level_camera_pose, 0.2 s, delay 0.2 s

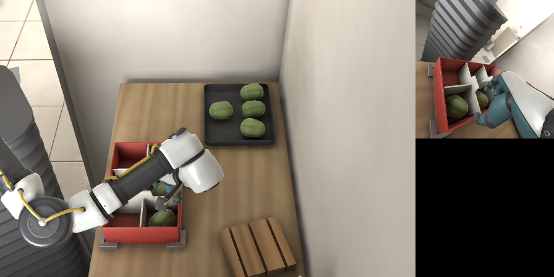R -108 1011 731, -3 99 12, -74 -11 67, 34, tips 15 13 124, 14 81 126, 6 43 71, -10 40 63, -22 39 56. Base. Camera 1140, 0 74 67, 100 0 0
R473753433497599512426489567034t500500500i500500500m500500500r500500500l500500500 B500500500

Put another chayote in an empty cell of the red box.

R485752455499599513443489581039t500497500i501503500m500501503r500500503l500500502
